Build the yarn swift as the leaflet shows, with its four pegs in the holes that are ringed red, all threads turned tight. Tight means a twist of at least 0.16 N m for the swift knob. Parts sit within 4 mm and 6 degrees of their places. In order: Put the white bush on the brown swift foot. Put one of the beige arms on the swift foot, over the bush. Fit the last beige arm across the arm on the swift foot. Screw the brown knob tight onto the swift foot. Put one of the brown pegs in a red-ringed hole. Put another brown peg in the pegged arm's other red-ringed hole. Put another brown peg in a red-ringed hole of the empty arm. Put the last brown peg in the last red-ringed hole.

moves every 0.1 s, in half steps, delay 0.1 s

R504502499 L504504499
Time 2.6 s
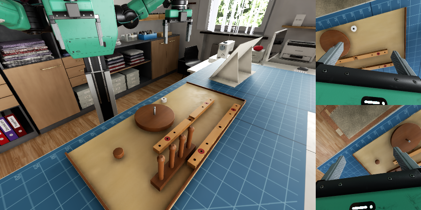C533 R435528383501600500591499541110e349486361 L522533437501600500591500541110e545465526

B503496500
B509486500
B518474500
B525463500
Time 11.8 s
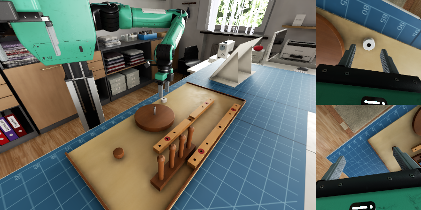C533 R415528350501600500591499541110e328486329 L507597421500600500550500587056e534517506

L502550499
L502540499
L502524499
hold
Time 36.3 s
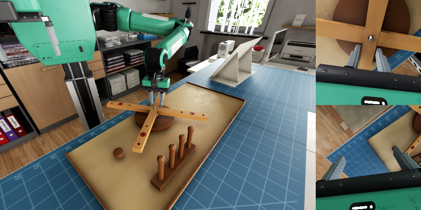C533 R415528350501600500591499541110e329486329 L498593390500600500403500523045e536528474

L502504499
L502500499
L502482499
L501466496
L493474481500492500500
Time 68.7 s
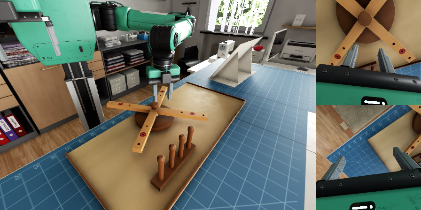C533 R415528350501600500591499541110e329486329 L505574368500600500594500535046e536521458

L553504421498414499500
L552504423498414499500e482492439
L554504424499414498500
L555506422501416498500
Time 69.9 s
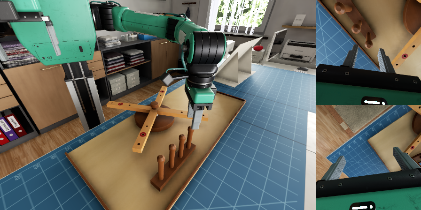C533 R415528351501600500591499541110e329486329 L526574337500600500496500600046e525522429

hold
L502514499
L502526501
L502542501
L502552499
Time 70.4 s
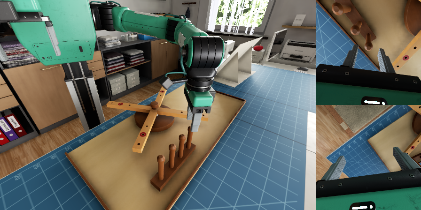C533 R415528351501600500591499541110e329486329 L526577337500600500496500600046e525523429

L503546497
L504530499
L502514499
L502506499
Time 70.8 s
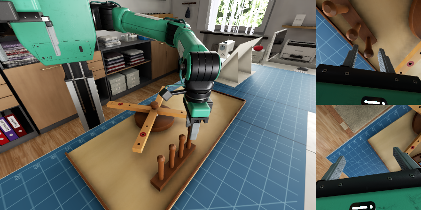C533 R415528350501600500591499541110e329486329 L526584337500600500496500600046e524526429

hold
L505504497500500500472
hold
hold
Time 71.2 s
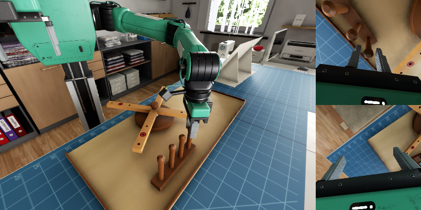C533 R415528351501600500591499541110e329486329 L526584337500600500496500600022e524526429

hold
hold
L502504499
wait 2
L502494499
L502480499
L504454499
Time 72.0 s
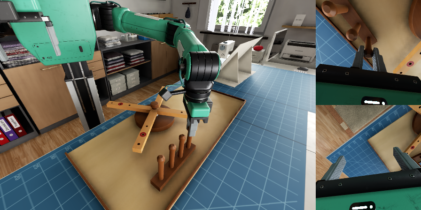C533 R415528350501600500591499541110e329486329 L526583337500600500496500600020e524525429

L505434504
L509434521
L515450544
L523474567
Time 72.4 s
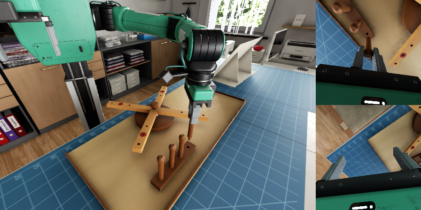C533 R415528350501600500591499541110e329486329 L526571339501600500496500600020e526521432

L526494580
L527504584
L527506584
L525506582
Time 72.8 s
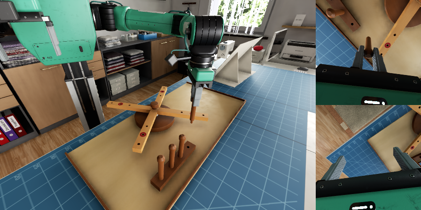C533 R415528351501600500591499541110e329486329 L531567356501600499496501600020e533519448

L521504574
L515502550
L511504528
hold
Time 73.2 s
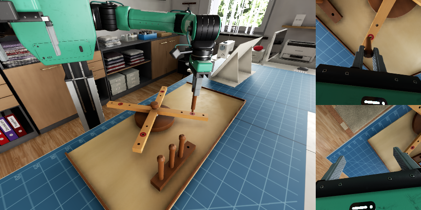C533 R415528351501600500591499541110e328486329 L535567372501600499496501600020e537519464

L504506499
hold
hold
L504506499501500502496
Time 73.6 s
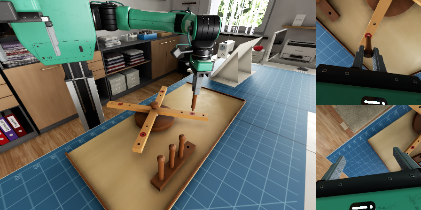C533 R415528350501600500591499541110e328486329 L535567373501600500496500600020e537519465

L505512497499500502509
L505518497500500500500
L503520497
L503518497
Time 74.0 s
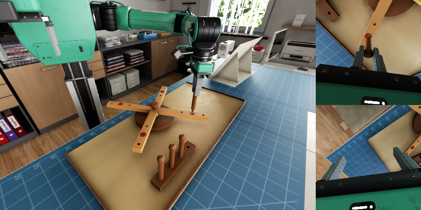C533 R415528351501600500591499541110e328486329 L536569373500600500496500600020e537519465

L502516499
L504512499
L504510499
hold
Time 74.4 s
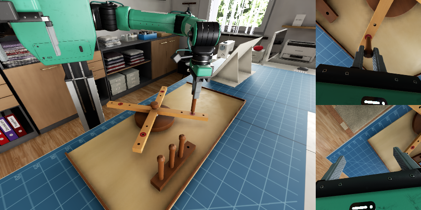C533 R415528350501600500591499541110e328486329 L536571373500600500496500600020e537520465

hold
hold
L502510499
L502516499
L504518499
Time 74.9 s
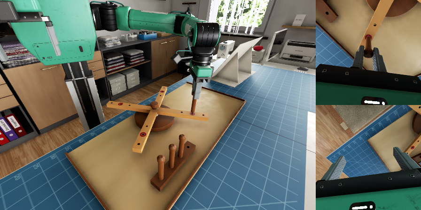C533 R415528350501600500591499541110e328486329 L536572373500600500496500600020e537520465

L505516497
L503512497
hold
hold
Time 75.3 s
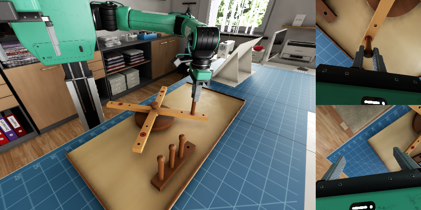C533 R415528350501600500591499541110e328486329 L536574373500600500496500600020e537521465

hold
L504504499500500500520
hold
hold
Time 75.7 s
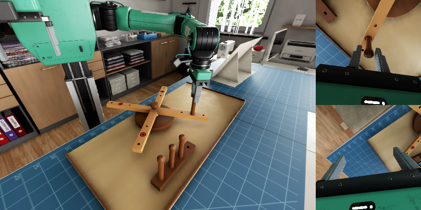C533 R415528350501600500591499541110e328486329 L536574373500600500496500600039e537521465

hold
L502494499
L502476499
L502464499
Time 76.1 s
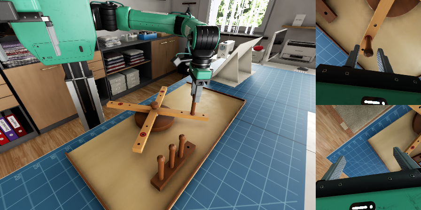C533 R415528350501600500591499541110e328486329 L536573373500600500496500600040e537521465

L503464497
L501474490500500500506e501480490
L495490474
L485502450
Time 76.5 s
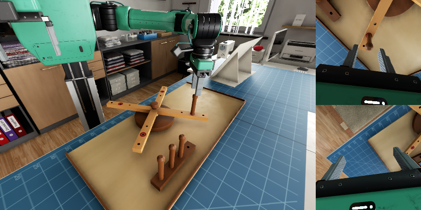C533 R415528351501600500591499541110e328486329 L535565372501600500496500600046e537518464

L475508427
L469512410
L468516406
L468522406
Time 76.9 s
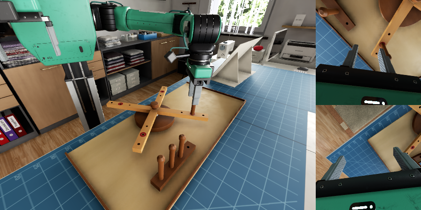C533 R415528350501600500591499541110e328486329 L529566355500600500496500600046e534519450

L467526408
L469528410
L471528411
L476524429
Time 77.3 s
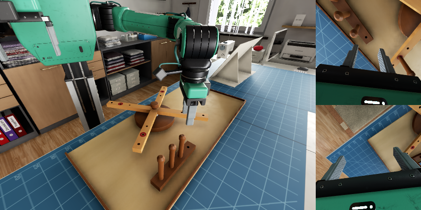C533 R415528351501600500591499541110e329486329 L521571336500600501496499600046e526521430

L486516455
L496510478
hold
hold
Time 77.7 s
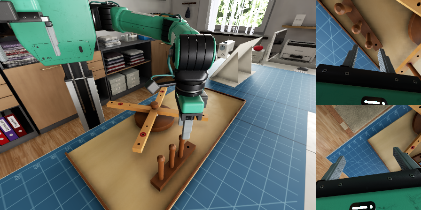C533 R415528350501600500591499541110e329486329 L518574327500600500496500600046e519522420

hold
hold
hold
L502514499
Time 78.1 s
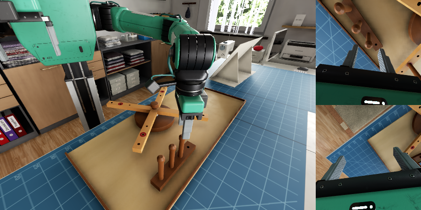C533 R415528350501600500591499541110e329486329 L518574327500600500496500600046e519522420

L502526501
L502544501
L502552499
L503544497
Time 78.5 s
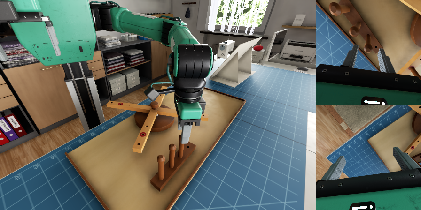C533 R415528351501600500591499541110e329486329 L518580328500600500496500600046e519524420

L503528497
L502514499
hold
hold
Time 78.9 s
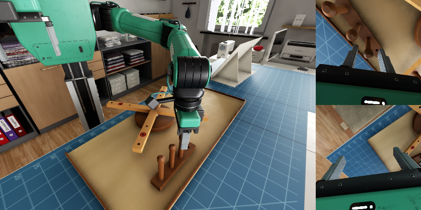C533 R415528350501600500591499541110e329486329 L518584328500600500496500600046e518527420

L503504497499500502471
hold
hold
hold
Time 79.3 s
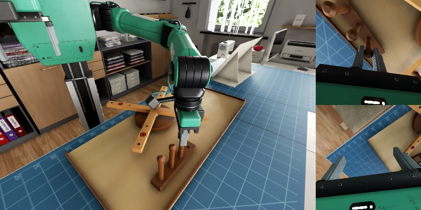C533 R415528350501600500591499541110e329486329 L518584327500600500496500600020e518527420

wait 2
L502494499
L502478499
L504454499
L499436504
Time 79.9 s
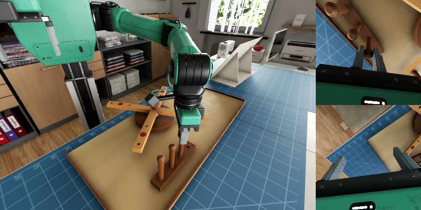C533 R415528350501600500591499541110e329486329 L517580327500600500496500600019e519524420

L485436519
L467450539
L449474557
L438494568
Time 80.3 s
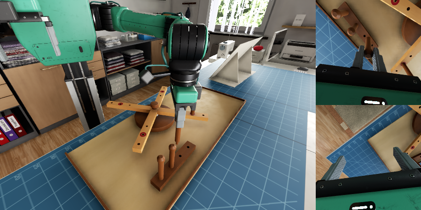C533 R415528350501600500591499541110e329486329 L513568332500600500496500600019e522520425

L429504576502500501500
L429506576
L429506576e517494536
L429506576e514490531
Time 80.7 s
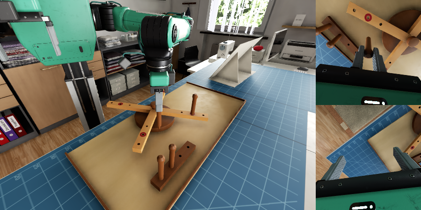C533 R415528351501600500591499541110e329486329 L496567350501600499496501600019e530521439

L429506576e512494526
L429506576e509498521
L429504576e505502514
L430504574e504502509
